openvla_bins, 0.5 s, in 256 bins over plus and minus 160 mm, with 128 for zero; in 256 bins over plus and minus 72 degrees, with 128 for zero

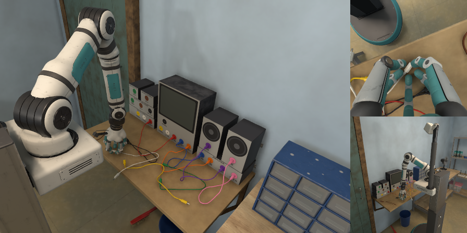R -322 173 1206, -21 80 56, 47 -42 77, 28, tips 0 -22 146, 21 -7 147, 13 18 147, -13 18 147, -21 -7 147. Base. Camera 853, 7 -83 -55

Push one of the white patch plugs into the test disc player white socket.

127 133 132 128 128 128 44 128 129 128 128 128 128 127 127 128 129 127 128 129 128 128 128 128 128
